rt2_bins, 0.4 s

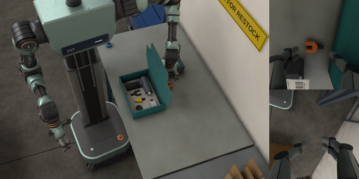R 379 -266 156, 32 -2 -95, 89 34 30, 40, tips 0 -29 145, 12 28 147, -12 28 147. L 192 450 73, 0 0 -100, -9 -100 0, 84, tips 0 51 146, 12 -50 147, -12 -50 147. Base. Camera 1057 -182 1475, -52 24 -82, 42 91 0

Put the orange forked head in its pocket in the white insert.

0 128 128 128 128 128 128 175 128 128 128 128 128 128 128 128 128 129 128 124 128 128 127 84 128 128 128 128 128 128 128 128 128 128 128 128
